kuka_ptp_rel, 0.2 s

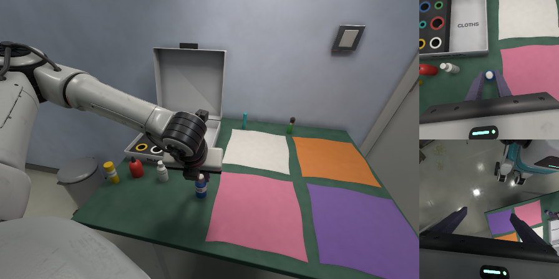R joints -10 146 44 79 146 -114 31, 345 -274 473, 0 0 -100, 0 100 0, 128. L joints 118 63 -125 135 -115 80 105, 419 308 85, 39 23 -89, 51 -86 0, 32. Torso joints 309. Base. Head 38 36. Camera 139 54 494, 64 50 -59, 61 -79 0

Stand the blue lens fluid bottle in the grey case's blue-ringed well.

L: GRIP(28.9)
